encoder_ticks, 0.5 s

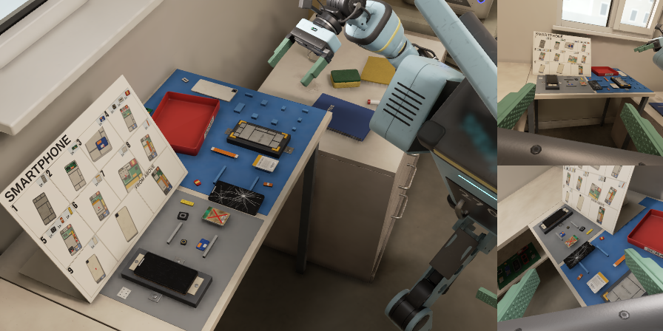R joints -27 27 113 132 -65 81 -11, 184 -548 260, 85 1 -53, -7 -99 -12, 110. L joints 54 29 -2 135 -81 68 -29, 411 107 252, 17 -98 -7, -98 -16 -9, 110. Torso joints 316. Base. Camera 986 257 1081, -45 -54 -71, -76 65 -1
1742,2351,3331,3545,1310,2964,1923,110,2664,2374,2028,3579,1126,2826,1714,110,316,0,0,2048

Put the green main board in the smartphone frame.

1539,2384,3458,3500,1196,2967,2132,110,2655,2373,2028,3577,1125,2826,1706,110,319,0,0,2048
